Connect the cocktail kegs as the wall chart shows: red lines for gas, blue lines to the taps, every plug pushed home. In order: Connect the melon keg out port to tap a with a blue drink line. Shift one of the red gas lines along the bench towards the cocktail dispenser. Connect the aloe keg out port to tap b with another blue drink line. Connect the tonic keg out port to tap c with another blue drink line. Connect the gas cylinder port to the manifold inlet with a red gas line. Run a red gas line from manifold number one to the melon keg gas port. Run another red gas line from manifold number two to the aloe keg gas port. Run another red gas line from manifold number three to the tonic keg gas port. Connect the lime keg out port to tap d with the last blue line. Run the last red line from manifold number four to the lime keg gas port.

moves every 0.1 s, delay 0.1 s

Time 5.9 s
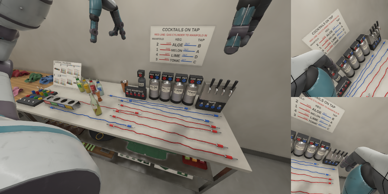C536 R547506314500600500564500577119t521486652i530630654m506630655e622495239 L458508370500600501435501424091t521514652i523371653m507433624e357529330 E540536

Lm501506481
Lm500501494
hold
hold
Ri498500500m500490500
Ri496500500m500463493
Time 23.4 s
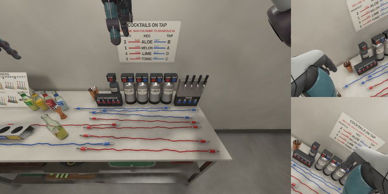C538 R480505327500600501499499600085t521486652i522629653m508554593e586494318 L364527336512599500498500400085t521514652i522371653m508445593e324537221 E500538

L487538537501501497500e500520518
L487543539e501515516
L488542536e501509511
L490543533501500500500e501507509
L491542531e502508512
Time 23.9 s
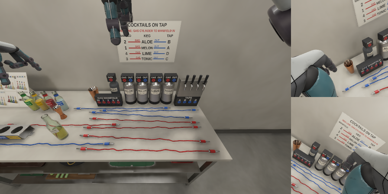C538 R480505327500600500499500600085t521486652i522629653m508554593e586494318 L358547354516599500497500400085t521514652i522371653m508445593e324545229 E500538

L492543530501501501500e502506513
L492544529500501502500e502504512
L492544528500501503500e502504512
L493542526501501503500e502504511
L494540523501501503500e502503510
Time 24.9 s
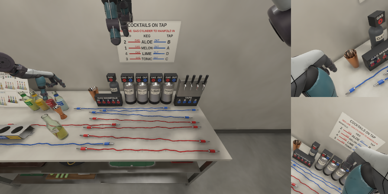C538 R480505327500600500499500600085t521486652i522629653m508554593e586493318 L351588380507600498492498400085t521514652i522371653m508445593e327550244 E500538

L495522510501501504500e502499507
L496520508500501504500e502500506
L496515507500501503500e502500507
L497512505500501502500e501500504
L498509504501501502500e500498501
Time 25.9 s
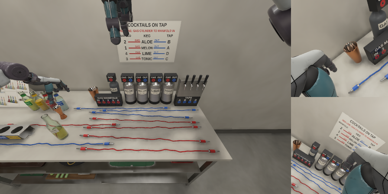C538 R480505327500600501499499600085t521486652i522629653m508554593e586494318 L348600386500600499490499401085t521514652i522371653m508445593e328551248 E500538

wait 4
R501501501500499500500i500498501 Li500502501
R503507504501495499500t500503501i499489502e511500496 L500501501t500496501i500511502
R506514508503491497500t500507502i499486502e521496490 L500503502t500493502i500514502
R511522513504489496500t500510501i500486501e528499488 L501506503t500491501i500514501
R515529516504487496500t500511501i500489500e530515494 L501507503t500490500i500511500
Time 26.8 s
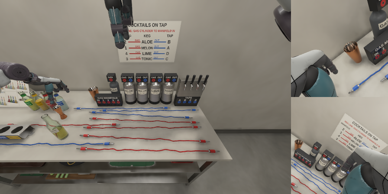C538 R481508329502600502493498600077t522489653i521619655m508554593e590493317 L348601386500600499490499401076t522510653i522381655m508445593e328551248 E500538

R518536521504486496500t500510500i500490500e532528498 L500508504t500489500i500510500
R520543526505485496500t500510499i500490494 L499511506t500490500i500510494
R522548529505484496500t499510500i501490489 L499512507t500490500i501510489
R524551530505483495500t500509499i503491484 L500513506t500491499i502510484
R525552530506483495500t500509495i503491487e538544489 L501512506t500490493i502509486
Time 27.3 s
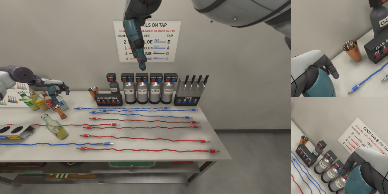C538 R490527341509599512467491594050t521507653i522599649m508554593e606507315 L348606388500600498490498401050t522494653i522401649m508445593e329553251 E500538

R525552530506484496500t502510487i502491492e539543485 L500512506t502489486i502509492
R525552530505484496500t502511482i500496497e536542483 L500512506t502489482i501509498
R525553530505484496500t501509485i500498499e533541481 L500512506t502491487i501505500
R525553531505485496500t500506492i500499500e532538479 L500512506t500492493i500504500
R525553531505485496500t500503498e529535478 L499513506t500491498i500502500
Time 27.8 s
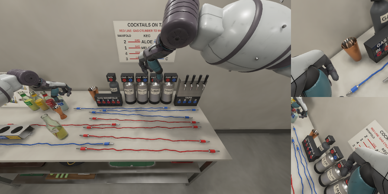C538 R503554357513596525440488579028t524524636i525589635m508554593e624529308 L348612392500600499490499401025t524476635i525415636m508445593e330555254 E500538

R525553531505485496500i500499500e526533478 L500514506t499498501
R526553530506485496500t501501500e523530478 L500513506t501499499i501506498m500500498
R526553531506485496500i500499500e520527479 L500513506t500501500i500501500m500501500
R526553531505484496500t500503499i500497499m501500498 L500512506t500497499i500499500m500500501
R525552531505484496500t500502500i500499500m501500500 L500511507t500497499i500501499m500500501
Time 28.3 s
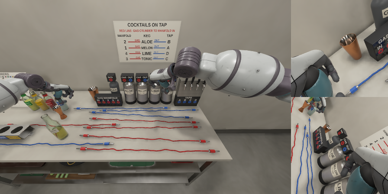C538 R516581374513592537420487559023t524527633i525587635m508554593e637545297 L348619395500600498490498401017t524470633i526420635m508446592e332557257 E500538

R525554531505484495500i500501500 L500514506t501492497i501507497m500500496
R525552531506485495500e507514491 L499513506t500498500i500499500m500500501
R524549529505485496500i500501500 L500512506m500500501
R522545526505485496500 L500512505i499495502
R520541524505486496500 L500510505
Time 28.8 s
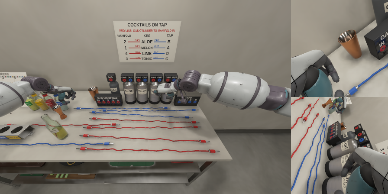C538 R529608390509587548406491533021t524529633i525587635m509554593e641554291 L348625398500600498490498401012t524465633i526419634m509446593e334560260 E500538

R518539521504487496500 L500510504
R516535520504488497500 L500511503
R514532516504489497500e495507504 L499511503
R511529513504490497500e495509503 L500512503
R508524509503492497500e495510503 L501513502
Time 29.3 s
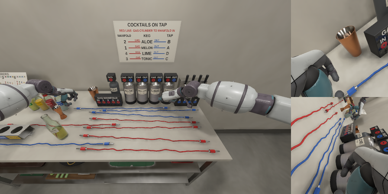C538 R538629402502582557400497508021t524529633i525587635m509554593e639560292 L347631401500600499490499401014t524466633i526417635m509446593e335563263 E500538

R505523505502494498500 L500516500
R503518503502496498500 L499514500
R501513501501498499500 L499511500
R500507500 L500507500
hold
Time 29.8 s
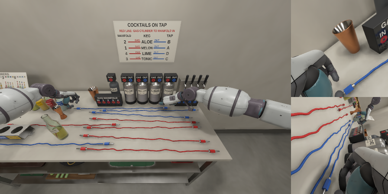C538 R540638405500581559400500500021t524529633i525587635m509554593e638565293 L347638401500600499490499401014t524466633i526417635m509446593e336565264 E500538

L501500500
hold
hold
hold
R500507504
R500513507500499500500
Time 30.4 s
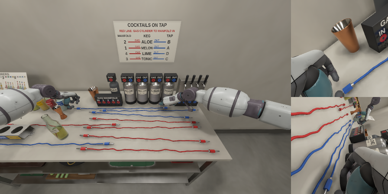C538 R540639405500581559400500500021t524529633i525587635m509554593e638565293 L348639401500600499490499401014t524466633i526417635m509446593e336565264 E500538

R499517509
R500516510
R500515508
R500513506e495505504
R500509505e496502504
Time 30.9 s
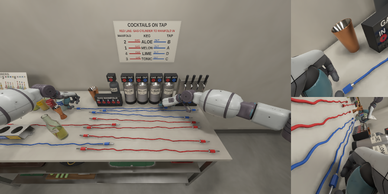C538 R540646409499581559400499499021t524529633i525587635m509554593e634570295 L348639401500600499490499401014t524466633i526417635m509446593e336565264 E500538

R500507503
R500503500
R500500497499500500500
R500500494497500499500
R500500493495500500500
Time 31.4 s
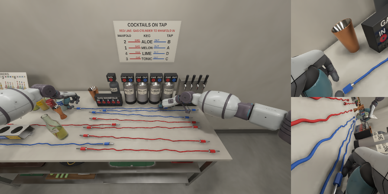C538 R540649410499581559400500499021t524529633i525587635m509554593e633571296 L348639401500600499490499401014t524466633i526417635m509446593e336565264 E500538

R500500492495500500500
R500500491495499500500
R500500492495499500500
R500499494496500500500
R500498497
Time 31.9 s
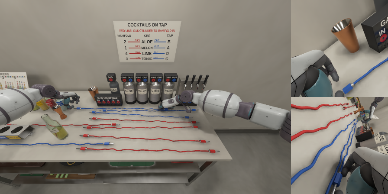C538 R540649405499586551400500498021t524529633i525587635m509554593e633570296 L348639401500600499490499401014t524466633i526417635m509446593e336565264 E500538

R500497499
R501493501
R500487502
R500482502
R500481501e502488501
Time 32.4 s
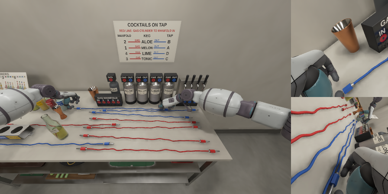C538 R540646405499586550400500499021t524529633i525587635m509554593e634569296 L348639401500600499490499401014t524466633i526417635m509446593e336565264 E500538

R500487500
R500494500
hold
hold
hold
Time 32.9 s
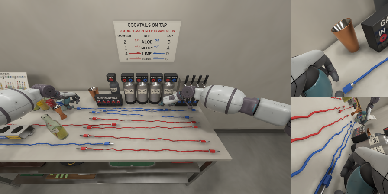C538 R540641405499587550400500499021t524529633i525587635m509554593e635566296 L348639401500600499490499401014t524466633i526417635m509446593e336565264 E500538

hold
R499499500498506501500t500504500i500497500 L499499500500499500500
R499498499496513503500t500502499i500498499m499500499
R500496498495518505500t500508498i501493498m500500497 L500498500500499499500
R501495497495522506500t500501500i500498500m499500500 L500497500500498498500
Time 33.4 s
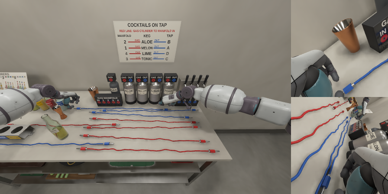C538 R540640405503589546401496514016t524533633i526584634m508554592e635563296 L348638401501600499491499400014t524466633i526417635m509446593e336565264 E500538

R500493496494525506500t500501500i500498500m500500501e505501494 L500495500500498498500
R501493496493526506500t500496501i500501501e504509493 L500494500500498498500
R502494496493527507500t500499500 L500494500499498498500
R502492496493528507500t501505499i501495499m500500498 L500495500499498498500
R502491495493529507500t500501500i500500501m500501500 L500495500500498498500
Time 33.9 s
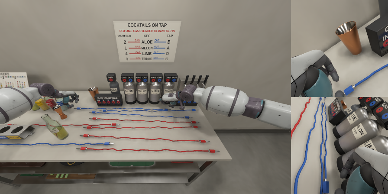C538 R541637402510594532416490554015t524533633i526583635m508554593e637565294 L348636401504600498494498400014t524466633i526417635m509446593e336565264 E500538

R502492495493529507500m500500501 L499495499500498498500
R502492495493529507500m500500501e498507501 L499494499500498498500
R502492496492528507500e496504503 L499494500500498498500e499495499
R502493496492528506500e495504505 L500496500500498497500
R502494496493528506500e493505506 L500495501500498497500
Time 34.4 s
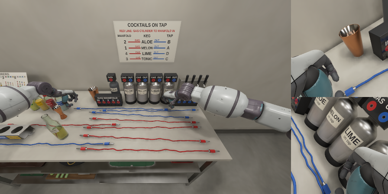C538 R542633399508599514456491589015t524534633i526583636m508554593e637569293 L348633401508600498498498400014t524466633i526417635m509446593e335564263 E500538

R502499495493526506500e493506506 L500500500
R502499497494524505500 L500500501500499499500
R502507498494519504500 L500507500500499499500
R501514499495514503500 L500514500500499499500
R501516499497508501500 L500515500500499499500
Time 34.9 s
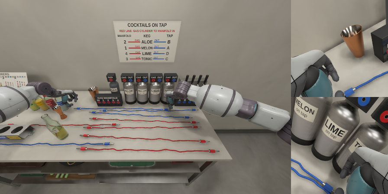C538 R543633397501600500496500600015t524534633i526583636m508554593e633572296 L348634401511599498500498400014t524466633i526417635m509446593e335563263 E500538

R499514499499504500500 L500514500
R500508499 L500508500
hold
R500500500
L500500499
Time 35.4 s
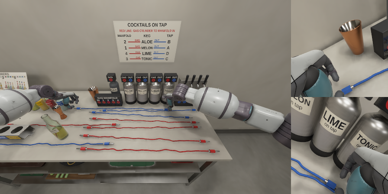C538 R543638397500600499502501600015t524534633i526583636m508554593e632575296 L348639401512599498501498400014t524466633i526417635m509446593e336565264 E500538

hold
hold
R496506503 L504506503
R492513505500501501500 L508512505500499500500
R492520505 L509519506
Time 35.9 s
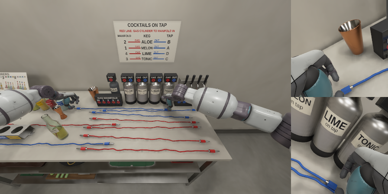C538 R541641398500600498503502600015t524534633i526583636m508554593e630577298 L349641402512599498501498400014t524466633i526417635m509446593e337567265 E500538

R494521504e493507504 L506521504
R496519502 L503519502501500500500
R499515501 L501515500
R500511500 L500511500
R500508500 L501508500
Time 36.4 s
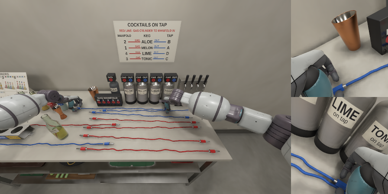C538 R540649399499600498503502600015t524534633i526583636m508554593e628580298 L351649403512599499502499400014t524466633i526417635m509446593e338570266 E500538

L501504500
R500502500
hold
hold
R500499500 L500499500
R500496500 L500497500
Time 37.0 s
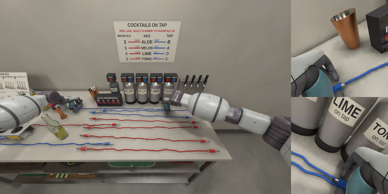C538 R540650399499600499503501600015t524534633i526583635m508554593e627581298 L351650403512599499502499400014t524466633i526417635m509446593e338571267 E500538

Ri499500500 L500496500
hold
hold
hold
Rt500501501i500498500 Lt500499500i500502500
Rt500505500i501495500 Lt500495500i501505500
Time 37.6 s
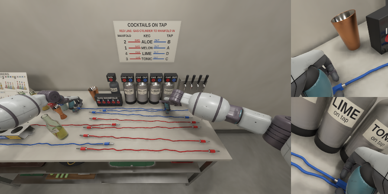C538 R540649399499600499503501600014t524534633i526582636m508554593e627580298 L351649403512599499502499400013t524466633i526418635m509446593e338570266 E500538

Ri501495500
Ri501495500 Li501505500
Ri501495500 Li500505500
Rt500501500i500495500 Li500505500
Rt500502500i500495500 Lt500499500i501505500
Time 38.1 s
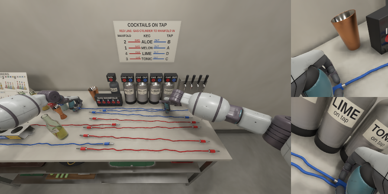C538 R540649399499600499503501600006t524539633i527575636m508554593e627580298 L351649403512599499502499400005t524461633i527425635m509446593e338570266 E500538

Rt500503500i500495500 Lt500497500i501505500
Rt500504500i501495500 Lt500496500i501505500
Rt500502499i501497498 Lt500498499i500503499
Rt501510495i502491494m500500497 Lt500497499i500503498m500500498
Rt502517491i503485490m500499496 Lt500496498i500504497m500500497
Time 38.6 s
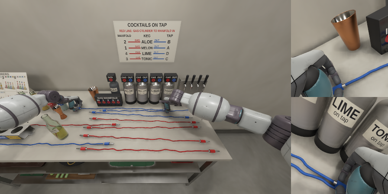C538 R540649399499600499503501600002t524540634i527570636m508554593e627580298 L351649403512599499502499400002t524460633i527429636m509446593e338570266 E500538

Rt502519490i503483489m500500496 Li501504498
Rt503520490i504482489m500500496 Lt501495498i501505498m500500498
Rm500500496
Ri503482489m500500496 Lt501494498i501506498m500500498
Rm500500496
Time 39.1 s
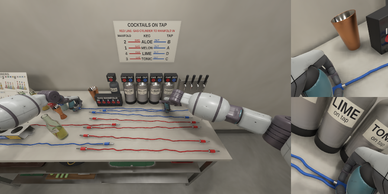C538 R540649399499600499503501600001t524541633i527570635m509554585e627580298 L351649403512599499502499400001t524459633i527430636m509446589e338570266 E500538

Lt501493497i501507497m500500498
Rm500500496
R498496500 L501497500t501491497i501508496m500500498e499495501
R496488500501499500500 L505488500500501500500
R495481499502496500500m500501498 L511478499500504500500t501490496i502509495
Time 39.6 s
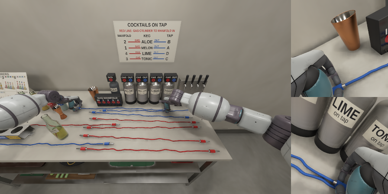C538 R539648399499600499503501600001t525541633i528570635m509554580e627580298 L352648403512599499502499400001t524459634i527430636m509446586e338569266 E500538

R497480498504492501500 L520472497500509500500
R501484497505489502500 L529470494501513500500
R506489496507486503500e519491484 L539469492501515500500t502489495i502510494m500500499
R509494495507484503500 L547469491501517500500
R512496495508483503500 L554469491501519501500t502488494i502511493m500500498
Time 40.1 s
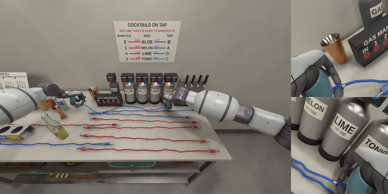C538 R539640398496600507485492598001t525541633i528570635m509555579e633577294 L366634400511599499482501402001t524459634i528430636m509446585e336565264 E500538

R513498495508482503500 L558471491500519501500e502493507
R514498494508483504500 L560472492500518500500t501487494i502512493e504493511
R515498494507483504500 L561473494500518500500
R515499494507483504500 L562476496500518500500t501486493i502513492m500499499
R514500495507484503500 L562477498500518500500
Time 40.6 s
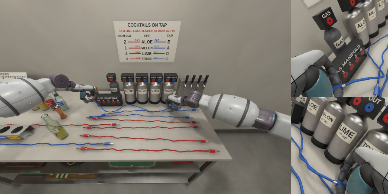C538 R545639395488597519456478587001t525541633i528570635m509555579e643573283 L396619396507600498451502413001t524459634i527430636m509446583e337563268 E500538

R514500496507485503500 L562478499500517500500t502485492i503514491m500500498e515500526
R514500496506485503500 L559480500501516500500e516499527
R513499496505487503500 L552483500501513500500t502484492i503515491e516500525
R512499497505489503500 L546486500500512500500e517501524
R510499497505490502500 L543486501500511499500t502483491i503516490m500499499e518500524
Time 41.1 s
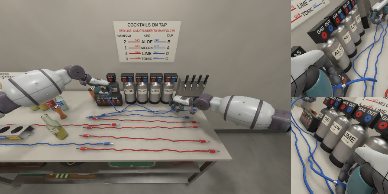C538 R552638393478594526437466570001t525541633i528570635m509555579e649565277 L425609395505600498429502430001t524459634i527430636m509445581e345563281 E500538

R510500497504490502500 L544487501500512500500e519500525
R510501497504489502500 L545487501500512500500t502482490i502517489e520500525
R511501497505487502500 L551485501501513500500e525500529
R513499497507485503500 L558481502501515500500t503481489i500517489m500500499e530498533
R513500496507484503500 L561482502501516501500e536497536
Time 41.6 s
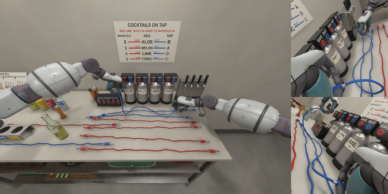C538 R557638392470591529425459552001t525541633i528570635m509555579e651571272 L450601395504600498415503448001t524458634i528430636m509444580e356563294 E500538

R513502496507485503500 L559484502501517501500e538497535
R512499498507485503500 L556482503501516500500e538495532
R511502497506485503500 L551486502500515500500e538496530
R509500499506486502500 L546487502501514501500
R508501500506487502500 L542488503501514501500
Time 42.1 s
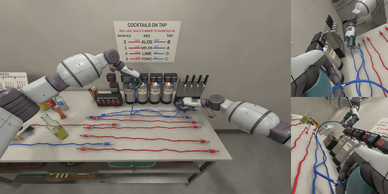C538 R563637390457585531417449525001t525541634i528570635m509555579e649583268 L479593396502600498403502475001t524458634i527430636m509444580e375561312 E500538

R508503503505488502500 L537491505501513500500
R507504506505488502500 L532493508501512500500
R505505511504490501500 L523498512501510500500
R502508515503492500500 L515502516501508500500e527495513
R501507516501495500500t503520489i502482490m500501500 L506506516500505501500
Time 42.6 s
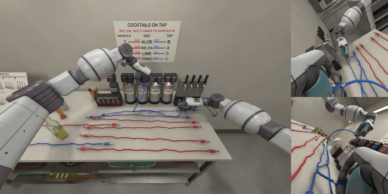C538 R566639393448581529416445503001t525541634i528570635m509555579e643589273 L495589401501600500400501496001t524458634i527430636m509444580e393559323 E500538

R500505514 L502505513
R500504508 L500504508
L500501503501500500500
hold
L500499499
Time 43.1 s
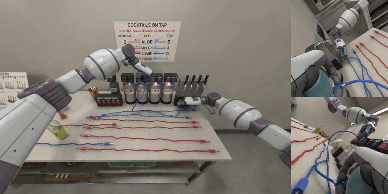C538 R566642398447580528416445500002t526541634i529570636m509556579e637592280 L496592406501600500400501499001t524458634i527430636m509444580e400559326 E500538

hold
R500501503
R500501507499502500500 L500500501
R500500510 L500499502
R500500509 L500499504
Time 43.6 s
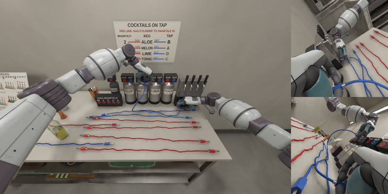C538 R567642400448581528416445502002t526541634i529570636m509556579e637592281 L496592406501600500400501499001t524458634i527430636m509444580e400559326 E500538

R499499508500501500500e497498507 L500499506
R500499506e499497505 L500500506
R502498504 L500498505
R503495502 L500496503
R505492501 L500495502
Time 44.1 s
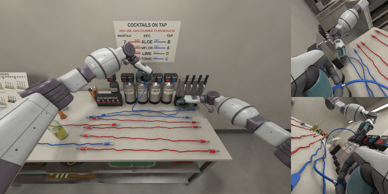C538 R567641403448581528416445503002t526541634i529570636m509556579e635591283 L496591408501600500400501499001t524458633i527430636m509444580e402558326 E500538

R505490502 L500494503
R505491504 L501494504
R503494506 L501496505
R502496506 L500498505
hold
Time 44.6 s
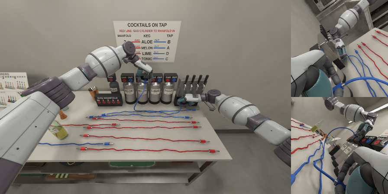C538 R568638404448581528416445503002t527541634i530570636m509556579e635590284 L496589410501600500400501499001t525459634i527430636m509444580e403557327 E500538

hold
hold
hold
hold
hold
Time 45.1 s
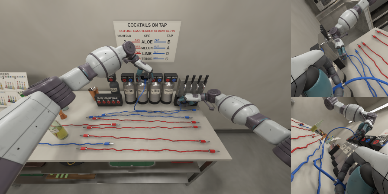C538 R568638405448581528416445503002t527541634i530570637m509556579e634590285 L496589410501600500400501500001t525459634i527430636m509444580e404557327 E500538

hold
R501499502507504500500 L500499502509500500500
R501499503514508500500 L500499503517500500500
R501499502518511500500 L499498503520500500500e473501489
R500499504519511500500e508521471 L499497504521500500500
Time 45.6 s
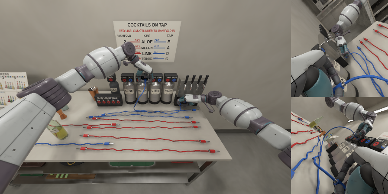C538 R568638406451577541416445502002t527541634i530570637m509556579e637592281 L496589411500599514400500500001t526459634i527430636m509444580e400558326 E500538

R501499506518510500500e504523473 L500498505521500500500
R501499508516509500500 L500499506521500500500
R501499511511507500500 L499499508521500499500
R501499514t498520489i501481487 L499499510520500499500
R501500516 L499500512514500500500t497479489i504519488m500500499
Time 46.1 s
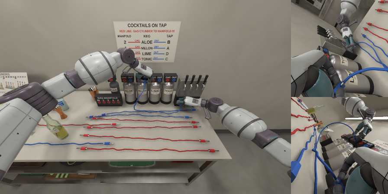C537 R569637408458565564416445501003t530540634i530570637m509556579e640601270 L496588414500588548400500500002t529460634i527430636m509444580e388560321 E500538

R501500516 L499500514507500500500t497479489
R501500515 L499500514
R501500513 L499500512
R501500511 L499500509
hold
